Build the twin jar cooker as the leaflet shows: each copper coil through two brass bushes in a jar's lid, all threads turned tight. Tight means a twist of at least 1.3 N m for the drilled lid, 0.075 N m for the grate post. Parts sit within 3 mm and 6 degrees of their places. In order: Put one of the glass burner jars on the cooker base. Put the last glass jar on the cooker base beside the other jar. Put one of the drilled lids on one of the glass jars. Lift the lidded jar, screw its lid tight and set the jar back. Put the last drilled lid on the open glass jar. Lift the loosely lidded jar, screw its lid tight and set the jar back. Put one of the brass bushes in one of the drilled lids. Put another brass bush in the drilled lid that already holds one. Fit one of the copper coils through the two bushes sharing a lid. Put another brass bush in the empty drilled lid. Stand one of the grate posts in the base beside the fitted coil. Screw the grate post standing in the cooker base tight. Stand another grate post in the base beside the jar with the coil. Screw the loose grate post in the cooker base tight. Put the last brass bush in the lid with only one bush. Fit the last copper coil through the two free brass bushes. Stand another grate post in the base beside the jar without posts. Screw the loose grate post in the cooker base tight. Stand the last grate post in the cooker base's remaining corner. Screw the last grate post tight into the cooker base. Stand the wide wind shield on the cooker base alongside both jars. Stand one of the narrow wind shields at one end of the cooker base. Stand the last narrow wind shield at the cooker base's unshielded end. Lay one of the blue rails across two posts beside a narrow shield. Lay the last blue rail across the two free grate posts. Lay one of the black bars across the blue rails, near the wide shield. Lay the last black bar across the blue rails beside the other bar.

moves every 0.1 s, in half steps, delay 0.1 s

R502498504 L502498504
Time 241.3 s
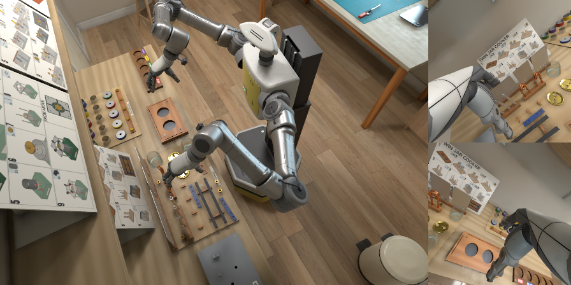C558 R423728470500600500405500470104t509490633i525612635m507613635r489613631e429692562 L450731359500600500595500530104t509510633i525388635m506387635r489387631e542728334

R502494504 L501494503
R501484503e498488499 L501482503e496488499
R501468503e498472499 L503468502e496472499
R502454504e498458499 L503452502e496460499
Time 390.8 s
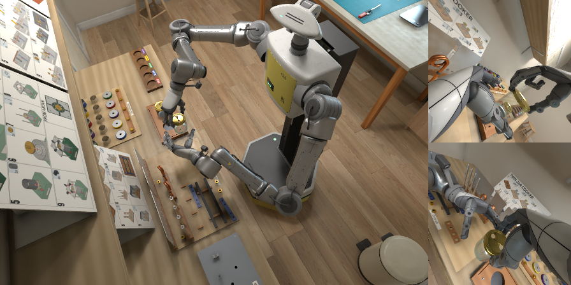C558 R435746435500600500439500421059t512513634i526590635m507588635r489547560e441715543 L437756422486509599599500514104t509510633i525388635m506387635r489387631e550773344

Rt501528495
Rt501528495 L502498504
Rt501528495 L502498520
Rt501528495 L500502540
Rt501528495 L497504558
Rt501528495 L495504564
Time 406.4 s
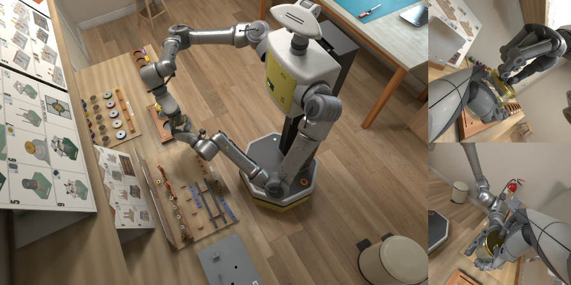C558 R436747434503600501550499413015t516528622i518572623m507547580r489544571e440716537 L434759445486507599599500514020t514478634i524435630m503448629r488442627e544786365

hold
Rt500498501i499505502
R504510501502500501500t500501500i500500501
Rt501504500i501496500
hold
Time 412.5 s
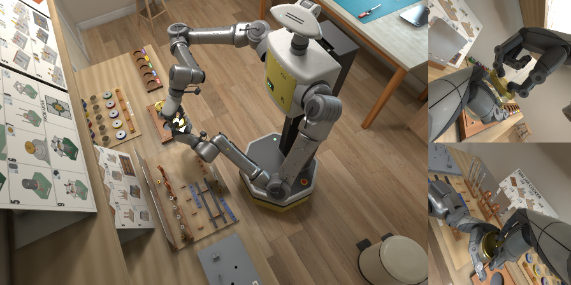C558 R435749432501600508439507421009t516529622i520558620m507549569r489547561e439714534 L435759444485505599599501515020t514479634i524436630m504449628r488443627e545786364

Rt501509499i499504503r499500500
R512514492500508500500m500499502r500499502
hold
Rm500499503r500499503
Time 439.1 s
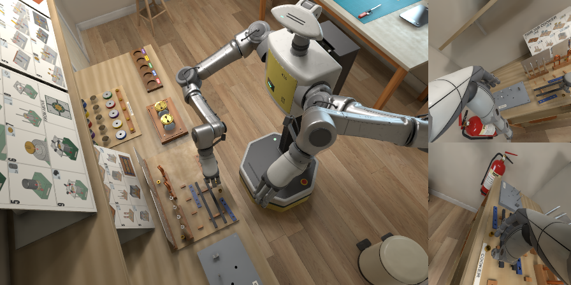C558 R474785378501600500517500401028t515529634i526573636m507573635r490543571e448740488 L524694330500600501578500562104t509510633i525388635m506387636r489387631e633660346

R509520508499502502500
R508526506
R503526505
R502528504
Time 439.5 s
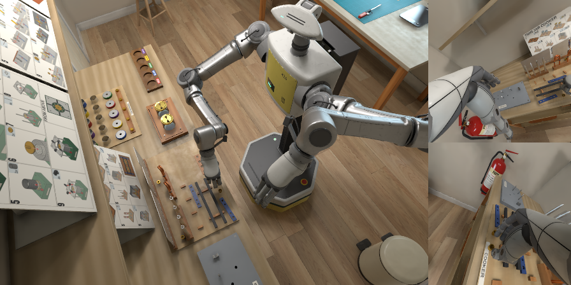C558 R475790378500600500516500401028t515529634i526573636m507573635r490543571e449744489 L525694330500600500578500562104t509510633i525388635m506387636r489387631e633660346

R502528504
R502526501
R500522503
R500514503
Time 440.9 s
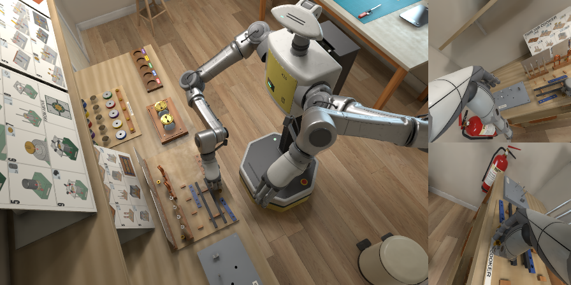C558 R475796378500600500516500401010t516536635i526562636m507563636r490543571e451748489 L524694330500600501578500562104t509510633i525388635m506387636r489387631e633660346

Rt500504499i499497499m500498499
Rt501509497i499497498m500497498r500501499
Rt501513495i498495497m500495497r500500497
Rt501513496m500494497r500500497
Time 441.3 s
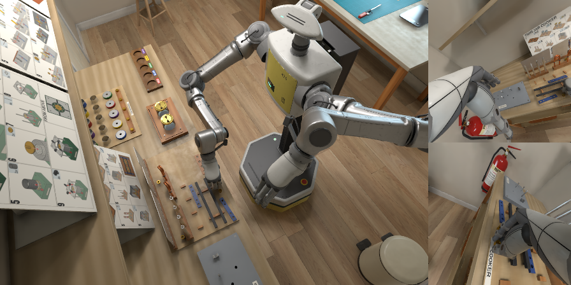C558 R475796378500600500516500401007t516538635i526560636m507562636r490544570e451748489 L525694330500600501578500562104t509510633i525388635m506387636r489387631e633660346

Rt501511496r500500497
Rt501511497m499494497r500500497
Rt501511497r500500497
Rt501511496r500500497
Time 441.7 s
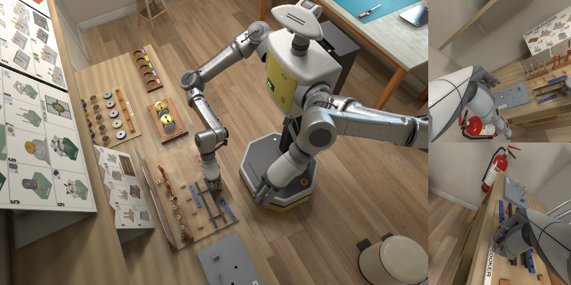C558 R475796378500600500516500401006t517538634i526560636m507562636r490544567e451748489 L524694330500600501578500562104t509510633i525388635m506387636r489387631e633660346

R500488503t501511496r500501497
R500472503t501511496r500501497
R499458504t501511497
R498450509t500511497r499501498
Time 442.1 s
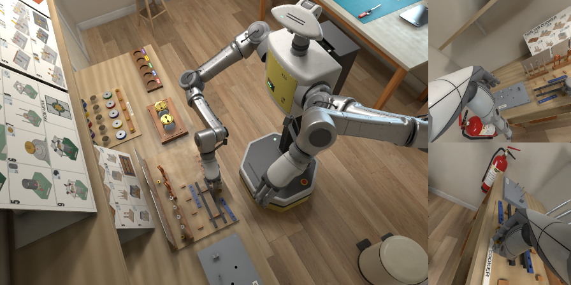C558 R475794378500600500516500401006t517538634i526560636m506562635r490544563e450747489 L524694330500600501578500562104t509510633i525388635m506387636r489387631e633660346

R486440522500504500500t500511497
R472432542500506500500t500511497r500502499
R459426560500510500500t500511497
R453426568500510500500t500511496
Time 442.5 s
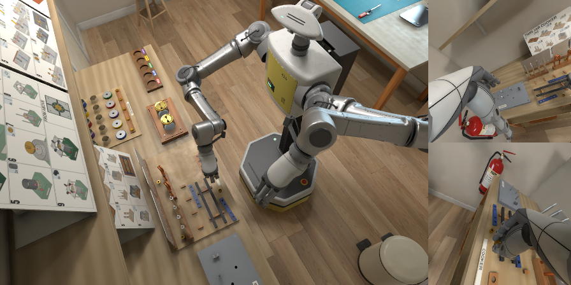C558 R471781384500600499513499401006t517538634i526560636m506562635r489546560e445739496 L525694329500600501578500562104t509510633i525388635m506387636r489387631e633660346

R449432572501512498500t500511496e473450566
R445442577503512500500t500511496
R443458583503514500500t500511497
R439474587501514498500t500511497
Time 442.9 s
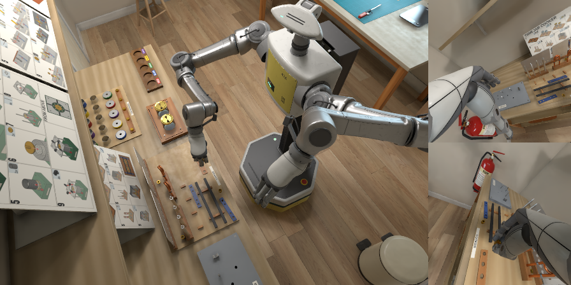C558 R461768398500600500504500400006t517538634i526560636m506562635r489547560e440730512 L524694330500600501578500562104t509510633i525388635m506387636r489387631e633660346

R435488592501514498500t500511497
R434496593500516500500t500511497
R435498592500516500500t500511497
R436500590501516498500t500511497
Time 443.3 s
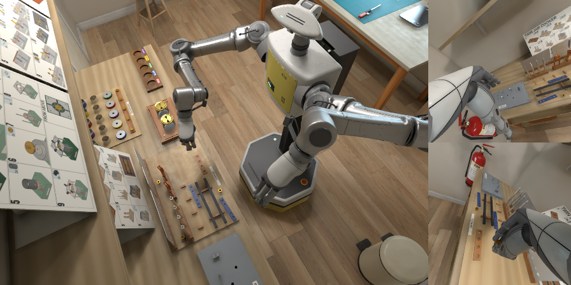C558 R449766414500600499495499400006t517538634i526560636m506562635r489547560e440729527 L524694330500600501578500562104t509510633i525388635m506387636r489387631e633660346

R436498590501514498500t499511496
R436498590502514501500t499511496
R438500591502516501500t499511496
R436502590500516500500t499511497
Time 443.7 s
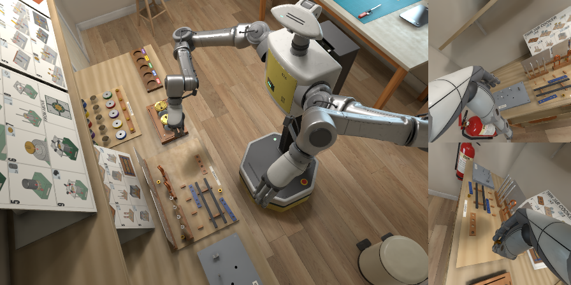C558 R434766435500600499483499401006t517538634i526560636m506562635r489547560e444725550 L524694330500600501578500562104t509510633i525388635m506387636r489387631e633660347

R435508592501516498500t499511497e527478576
R436516590500514500500t499511497
R440522586500514500500t499511497
R445528579500514500500t499511497
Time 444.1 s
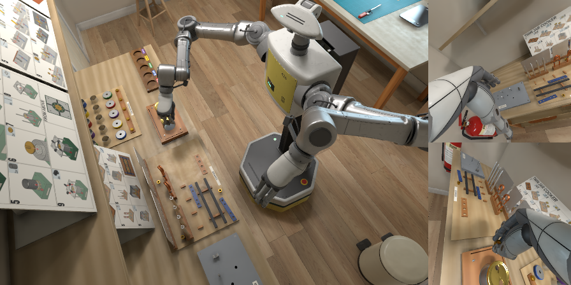C558 R420768453500600499472499404006t517538634i526560636m506562635r489547560e451722564 L524694330500600501578500562104t509510633i525388635m506387636r489387631e633660346

R454524566502512501500t499511496
R467518548502508501500t499511496
R481510528t499511496
R492504512t499511497
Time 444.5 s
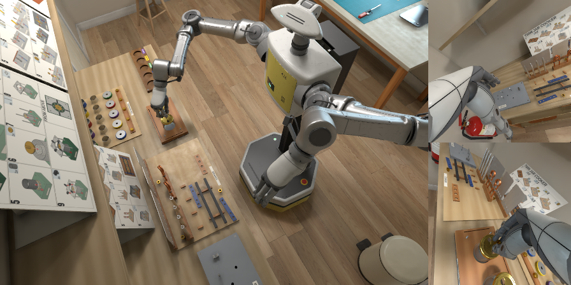C558 R412773465500600499465500406006t517538634i526560636m506562635r489547560e454722571 L524694330500600500578500562104t509510633i525388635m506387636r489387631e633660346

Rt498511497
Rt498511497
Rt498511497
Rt498511496
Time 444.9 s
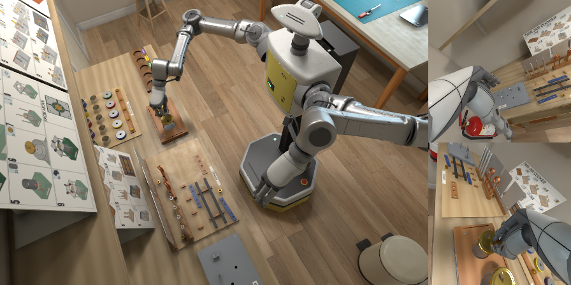C558 R411773466500600500465500406006t516538634i526560636m506562635r489547560e454722571 L524694330500600500578500562104t509510633i525388635m506387636r489387631e633660346

Rt498511496
Rt498511496
R503500500t498511497
Rt498511497
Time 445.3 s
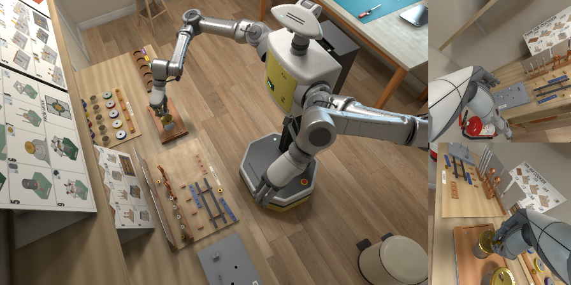C558 R411773466500600500465500406006t517538634i526560636m506562635r489547560e454722571 L524694330500600500578500562104t509510633i525388635m506387636r489387631e633660346

Rt498511497
Rt498511496
Rt498511496
R503508503500502500500t498511496
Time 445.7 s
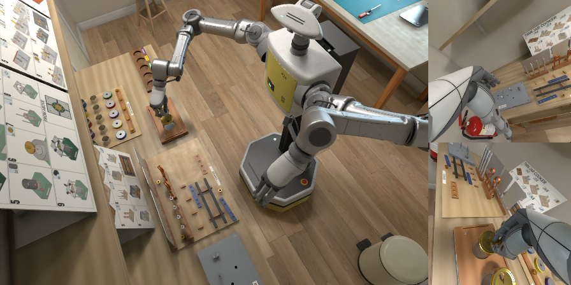C558 R411774466500600500465500406006t517538634i526560636m506562635r489547560e454722571 L524694330500600500578500562104t509510633i525388635m506387636r489387631e633660346

R503516503t497511497
R503520503t497511497
R502514501t497511497
Rt497511496
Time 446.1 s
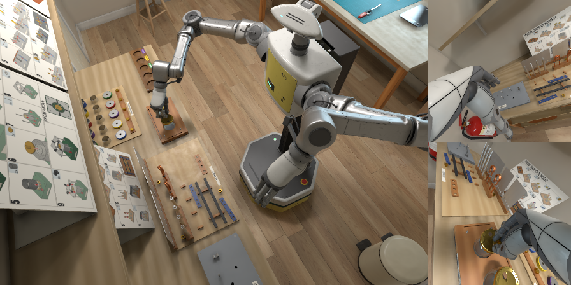C558 R411777466500600500465500406006t516538634i526560636m506562635r489547560e455724571 L524694330500600500578500562104t509510633i525388635m506387636r489387631e633660346

Rt497511496
R502498501t497511496
Rt497511497
R503500503t497511497
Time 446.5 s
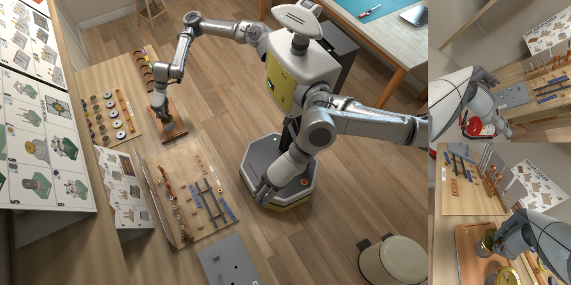C558 R411777466500600500465500406006t517538634i526560636m506562635r489547560e455724571 L524694330500600500578500562104t509510633i525388635m506387636r489387631e633660346

Rt497511497
R502498504t497511496
R500498503t497511496
R499498502t497511496
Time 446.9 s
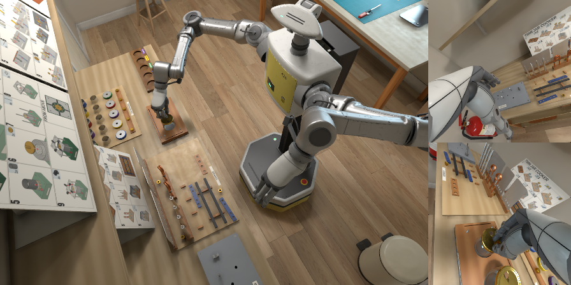C558 R411778466500600500465500406006t517538634i526560636m506562635r489547560e455724571 L524694330500600500578500562104t509510633i525388635m506387636r489387631e633660346

R500500497t496510497
R503498497t496510497
R506498500t496510497
R505498504t496511497
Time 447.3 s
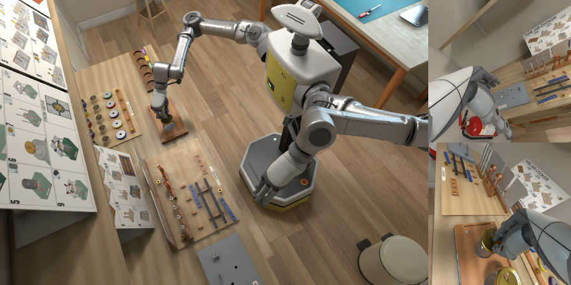C558 R411778465500600500465500406006t516538634i526559636m506562635r489547560e454724570 L524694330500600500578500562104t509510633i525388635m506387636r489387631e633660346

R503500505t496511497
R499500504t496511496
R497498503t496511496
R500498500t496511496
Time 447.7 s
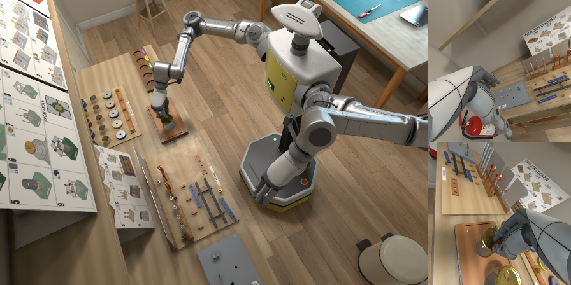C558 R411778466500600500465500406006t517538634i526559636m506562635r489547560e455724571 L524694330500600500578500562104t509510633i525388635m506387636r489387631e633660346

Rt496511497
R504502498t496511497
R503504500t496511497i499495498
Rt496511496
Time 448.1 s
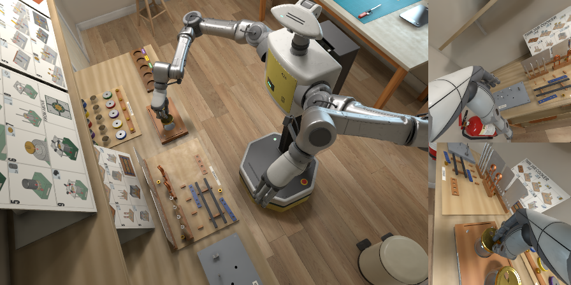C558 R411778466500600500465500406006t516538634i526559636m506562635r489547560e455724571 L524694330500600500578500562104t509510633i525388635m506387636r489387631e633660346

Rt496511496
Rt496510496 L502498501
Rt496510497
Rt497508498i499496499m500496498
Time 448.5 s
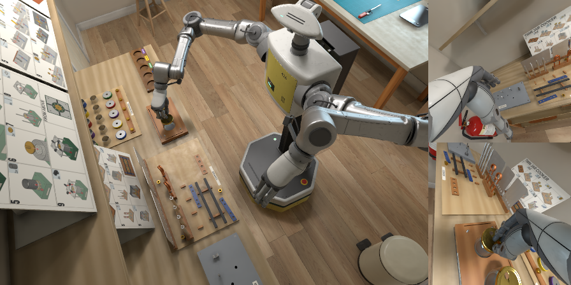C558 R411778466500600500464500407006t517538634i526559635m506562635r489547560e455725570 L524694330500600500578500562104t509510633i525388635m506387636r489387631e633660346

Rt499503499i500499499m500499499
Rt500499500i500501500m500501500
hold
Rt500499500i500501500
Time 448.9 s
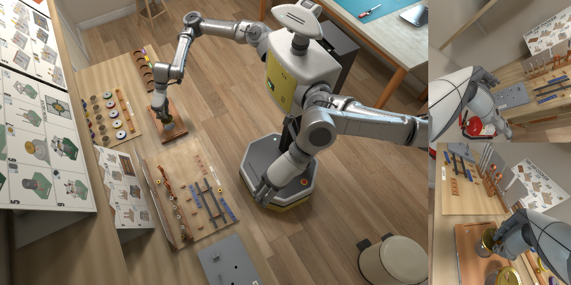C558 R411778466500600500465500407008t516538634i526561636m506563635r489547560e455725570 L524694330500600500578500562104t509510633i525388635m506387636r489387631e633660346

Rt500498500m500501500
Rt499496500i500503500m500503500
Rt499492500i500509499m500507499r500499503
Rt498490501i499509500m500507500r500499506
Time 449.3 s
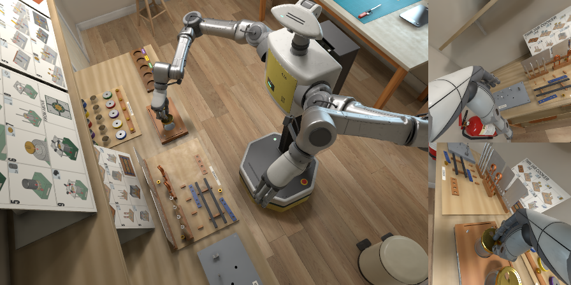C558 R411778466500600500465500407015t516535633i526565635m506567635r489546561e455725570 L524694330500600500578500562104t509510633i525388635m506387636r489387631e633660346

Rt498490501m500504500r500499506
Ri500504501r500499506
Rt499497500r500498504
R502496501t501503500i501500500r500498503
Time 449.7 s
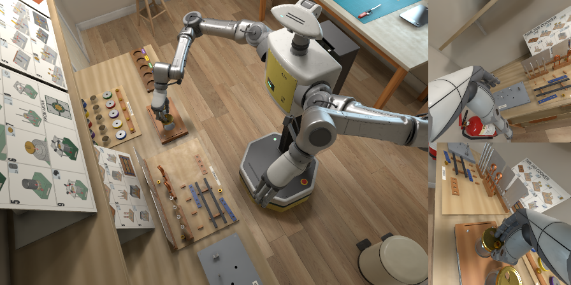C558 R411779466500600500465500407029t514525634i525571636m506571635r489545568e455725570 L524694330500600500578500562104t509510633i525388635m506387636r489387631e633660346

R502488501t501505500r500499502
R500476503i500499500
R497458503
R497448503
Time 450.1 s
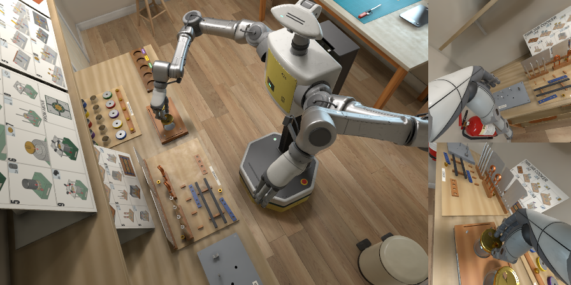C558 R411774466500600500464500407024t515530634i526571636m506571635r489543571e454722571 L524694330500600500578500562104t509510633i525388635m506387636r489387631e633660346

R496448502
R497460503
R499476502
R502490501
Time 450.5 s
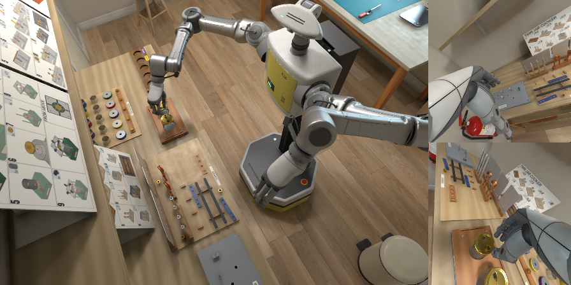C558 R410767466500600500465500406024t515530634i526571636m506571635r489543571e454719571 L524694330500600500578500562104t509510633i525388635m506387636r489387631e633660346

hold
hold
R513502485500498500500t500498500i500502500m500502500
R528506464500496500500
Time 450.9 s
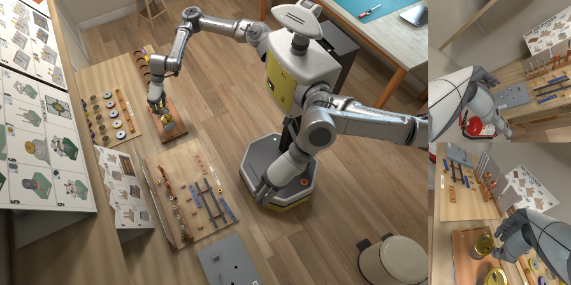C558 R411766465500600500465500406025t515530634i526571636m506571635r489543571e454718570 L524694330500600500578500562104t509510633i525388635m506387636r489387631e633660346

R544510440500492500500e478518461
R555514423500488500500e473522448
R561514413500486500500
R564516410500486500500
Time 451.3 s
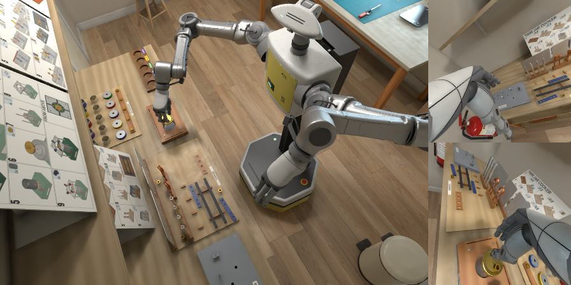C558 R421769451501600500472500404028t515529634i526572636m506573635r489543571e449723560 L524694330500600500578500562104t509510633i525388635m506387636r489387631e633660346

R564514410499486502500
R565516411499486502500
R564516413500486500500
R564514410498486499500
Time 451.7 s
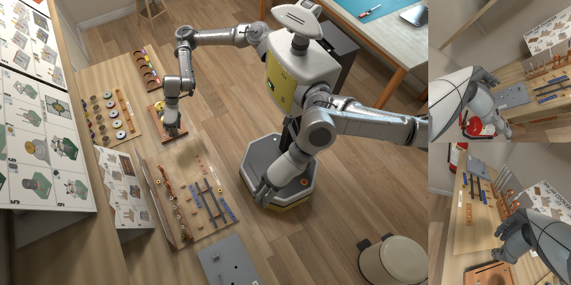C558 R432772434500600500480500402028t515529634i526572636m506573635r489543571e445728549 L524694330500600500578500562104t509510633i525388635m506387636r489387631e633660346

R563516411498486499500
R564514413499486502500
R565516411499486502500
R565516411497486500500
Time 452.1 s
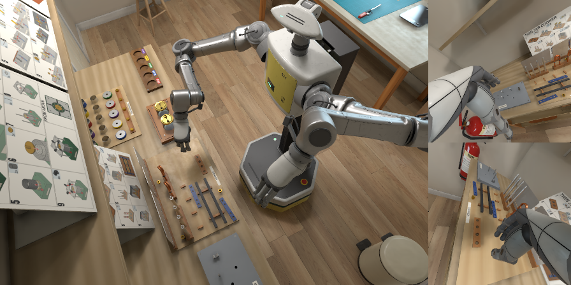C558 R447776413500600501492501400028t515529634i526572636m506573635r489543571e442736525 L524694330500600500578500562104t509510633i525388635m506387636r489387631e633660346

R564516413497486500500
R564514413499486502500
R563514411500486500500e511506404
R563514411498486499500
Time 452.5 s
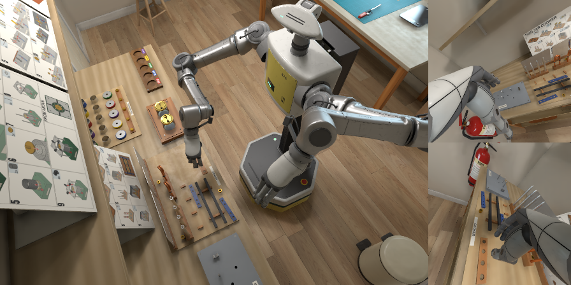C558 R458779396500600501500501400028t515529634i526572636m506573635r489543571e443739511 L524694330500600500578500562104t509510633i525388635m506387636r489387631e633660346

R561516413497486500500
R563516414497486500500
R560514417499486502500
R557512425499488502500
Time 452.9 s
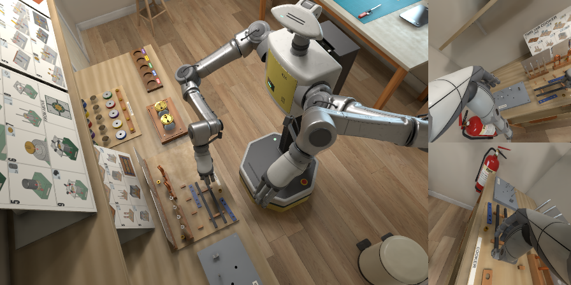C558 R472783376501600501512501401028t515529634i526573636m506573635r489543571e449740486 L524694330500600500578500562104t509510633i525388635m506387636r489387631e633660346

R542508444497492500500
R528504464497494500500
R513502482
hold
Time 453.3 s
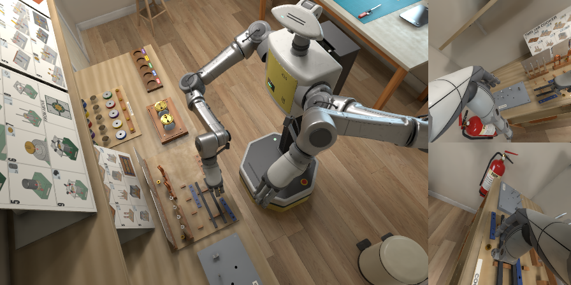C558 R479785366500600501517501401028t515529634i526573636m506573635r489543571e453740477 L525694330500600500578500562104t509510633i525388635m506387636r489387631e633660346

R500498503
hold
hold
hold
hold
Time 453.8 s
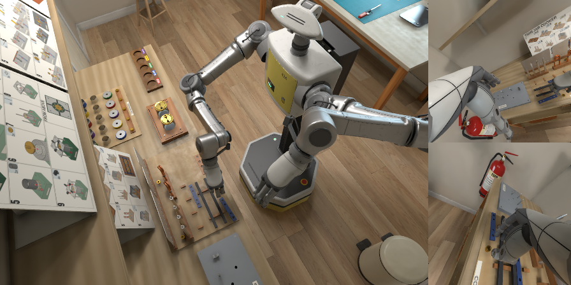C558 R479785366500600500517500401028t515529634i526573636m506573635r489543571e453741477 L525694330500600501578500562104t509510633i525388635m506387636r489387631e633660346

R499498504
hold
hold
hold
R505512507
